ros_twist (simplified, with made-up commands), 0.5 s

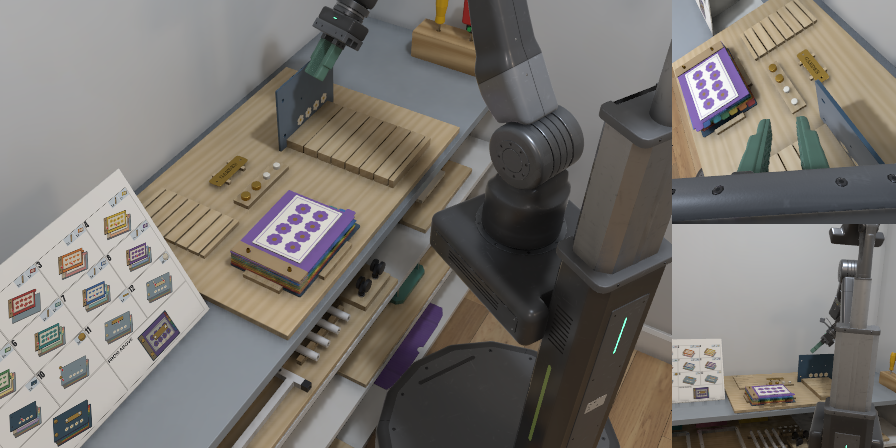R 498 190 1011, -18 68 -71, 98 7 -18, 24. Base. Camera -764 841 1961, 63 -35 -69, -49 -87 -1

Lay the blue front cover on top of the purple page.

twist: {linear: {x: 0.196, y: -0.137, z: 0.005}, angular: {x: 0.48, y: -0.13, z: 0.59}}
gripper: {position: 0.024}
cmd_vel: {linear: {x: 0.000, y: 0.000}, angular: {z: 0.000}}
